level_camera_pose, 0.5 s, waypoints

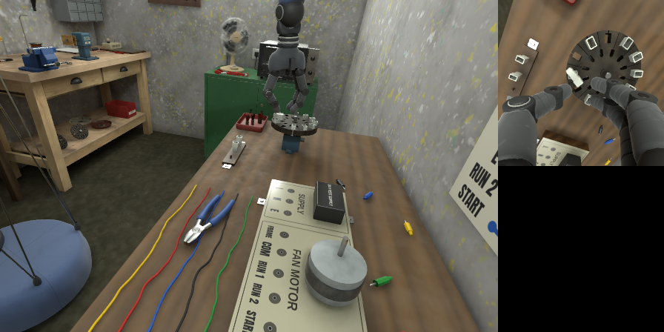R 135 245 844, 10 99 4, 96 -10 24, 28, tips 0 -26 177, 15 24 178, -15 25 178. Base. Camera 407, 4 49 87, 100 -8 0
R534561461510599504596490524028t500500500i500500500m500500500 B500500500

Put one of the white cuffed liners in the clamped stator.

R534565460508600506589490544028t500500499i500501500 B500501500
